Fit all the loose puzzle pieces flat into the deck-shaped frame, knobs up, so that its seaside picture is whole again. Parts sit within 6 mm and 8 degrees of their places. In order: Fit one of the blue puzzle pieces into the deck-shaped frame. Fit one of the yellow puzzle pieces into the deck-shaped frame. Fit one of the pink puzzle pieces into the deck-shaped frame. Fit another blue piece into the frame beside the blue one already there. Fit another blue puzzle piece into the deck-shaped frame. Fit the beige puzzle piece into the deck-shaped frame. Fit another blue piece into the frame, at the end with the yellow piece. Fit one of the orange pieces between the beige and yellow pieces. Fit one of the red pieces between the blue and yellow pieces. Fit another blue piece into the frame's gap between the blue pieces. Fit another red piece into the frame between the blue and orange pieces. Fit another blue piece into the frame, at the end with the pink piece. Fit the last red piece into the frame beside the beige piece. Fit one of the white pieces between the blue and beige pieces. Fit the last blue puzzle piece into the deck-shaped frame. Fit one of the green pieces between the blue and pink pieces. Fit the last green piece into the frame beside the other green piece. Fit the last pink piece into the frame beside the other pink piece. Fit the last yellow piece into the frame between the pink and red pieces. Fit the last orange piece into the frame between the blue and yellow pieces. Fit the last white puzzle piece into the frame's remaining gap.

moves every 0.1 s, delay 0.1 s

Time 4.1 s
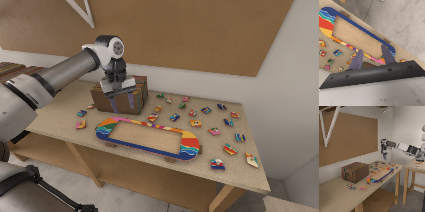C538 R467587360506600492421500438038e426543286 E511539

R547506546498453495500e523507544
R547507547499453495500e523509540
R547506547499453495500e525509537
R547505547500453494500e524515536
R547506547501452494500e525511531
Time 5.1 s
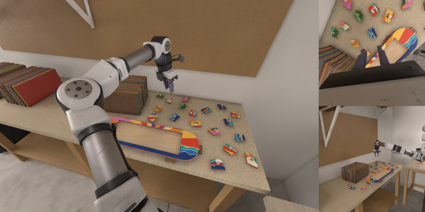C538 R513593405521597516563500422032e453548319 E511539

R538504539505462497500
R527503529504471498500
R518502519503481499500
R508501510502490500500
hold
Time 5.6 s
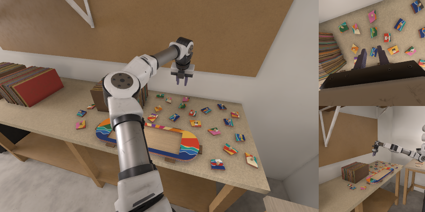C538 R531595422510594532596499473032e474548329 E511539

hold
hold
R505504495499500500500
R513508490
R525514482497499501500
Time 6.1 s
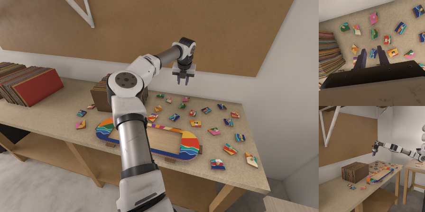C538 R532596422509594532597500474032e474548329 E511539

R534519475496498501500
R542524468494497501500
R546526465494497501500
R549526464494497501500
R549526464494497501500
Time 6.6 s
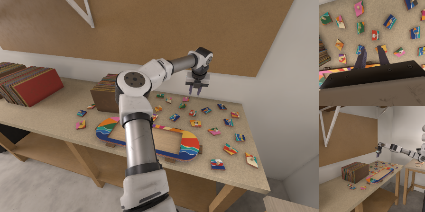C538 R552607406506597525598500478032e482548331 E511539

R548527464493497501500
R548527463493497501500
R548527463494497501500
R548526464494497501500
R548526464494497501500
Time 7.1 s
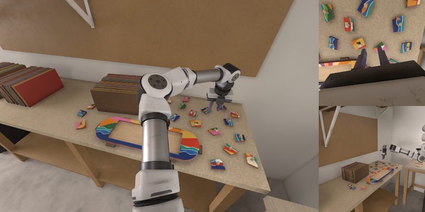C538 R574620389503599515599500483032e494552334 E511539

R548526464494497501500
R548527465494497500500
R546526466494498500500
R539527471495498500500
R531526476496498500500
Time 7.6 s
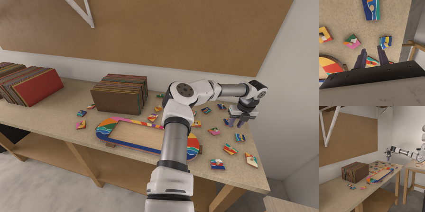C538 R598633371501600505599500488032e514560336 E511539

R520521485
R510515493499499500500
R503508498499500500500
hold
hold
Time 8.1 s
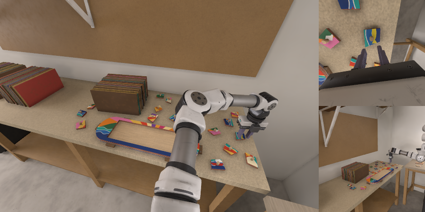C538 R608643364500600500600500490032e523567335 E511539

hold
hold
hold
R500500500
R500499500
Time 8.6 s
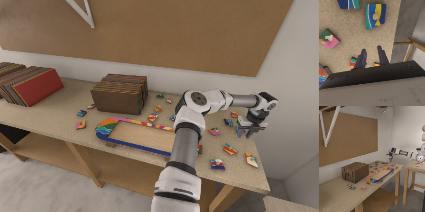C538 R608643364500600500600500490032e523567335 E511539

R501496502
R503491506
R509489515
R513489523
R516497527
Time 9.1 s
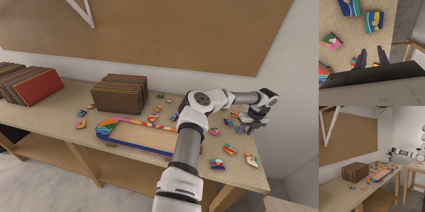C538 R611639369500600500600500490032e528567334 E511539

R515505526
R510511518
R504511510
R501507504
hold
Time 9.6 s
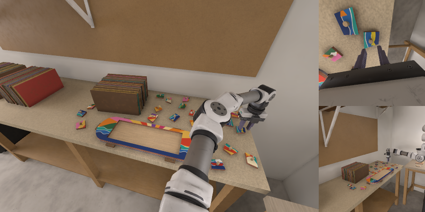C538 R615642377500600500600500490032e538573330 E511539

hold
hold
R500502503
R501505506
R502510509
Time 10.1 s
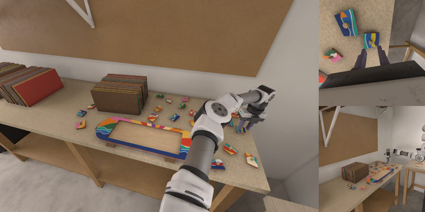C538 R615643378500600500600500490032e539574330 E511539

R501514511
R501513509
R500509506500500500468
R501505502
hold
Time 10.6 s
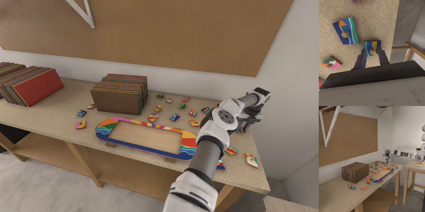C538 R616648382500600500600500490032e544578327 E511539

hold
hold
hold
R500498500
R500493501
R499485500
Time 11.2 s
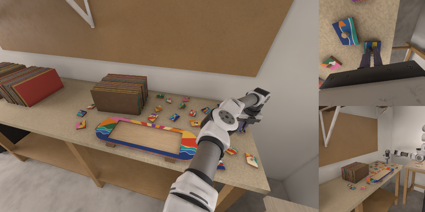C538 R616648382500600500600500490010e544579327 E511539

R497474499500501500500
R492466498500503500500
R479468496500507500500
R464475493500512500500
R448485490500517500500
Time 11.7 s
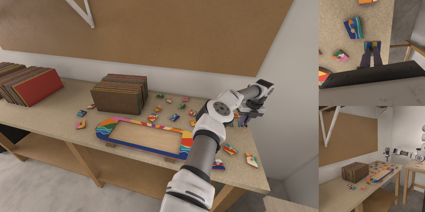C538 R610635381500600501599500483010e530567333 E511539

R438493487499521500500
R432499486499523500500
R430500486499524500500
R429501485499524501500
R430500485499524501500
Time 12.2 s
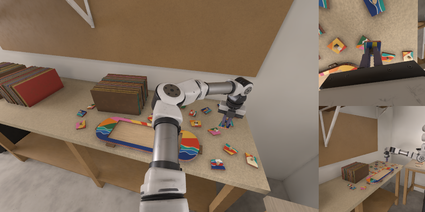C538 R581632375501600501588500452010e499560337 E511539

R430501485499524501500
R430501486500525500500
R430500486500525500500
R430500486499524501500
R430500485499524501500
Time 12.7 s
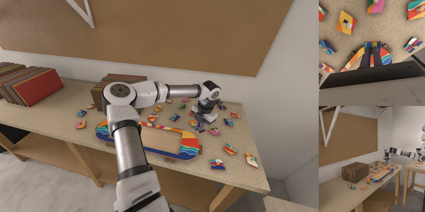C538 R542631368501600501556500417010e459556326 E511539

R430501485499524500500
R430501486499524500500
R431501486499524500500
R434503487500523501500
R440507488500521501500
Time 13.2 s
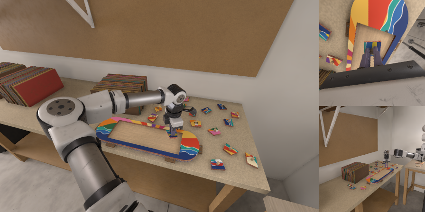C538 R507632361501600500517500401010e432557304 E511539

R453513490500516501500
R467519493499511500500
R483520497499506500500
R493517499
R499510500
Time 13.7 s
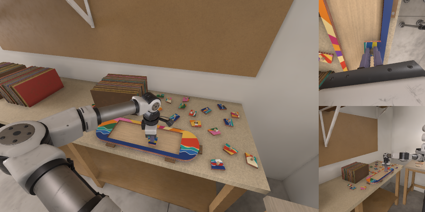C538 R488639357501600499495499400010e424562295 E511539

hold
hold
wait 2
R501501500
R501502500
R501503500
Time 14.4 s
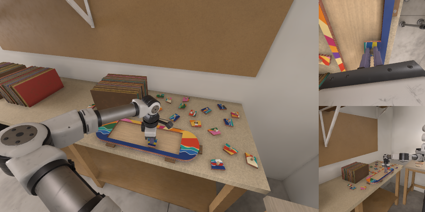C538 R488642357500600499495500400010e424563295 E511539

R500504500
R500505500
R500505499
R500505499
R499505499
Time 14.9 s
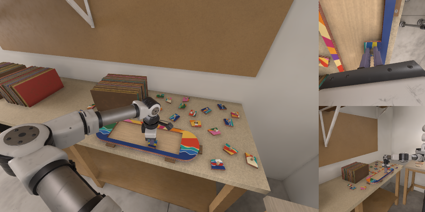C538 R488644357500600499495499400010e424564296 E511539

R500505499
R500504499
R500503500
R500502500
R500502500
R500500500
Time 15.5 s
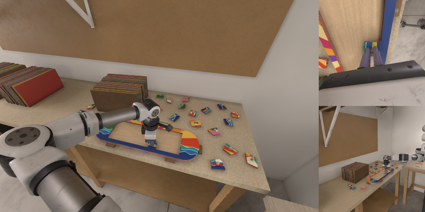C538 R488645357500600500495500400010e424565296 E511539

hold
hold
hold
hold
hold
R500500500500500500514
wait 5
R500500500500500500508
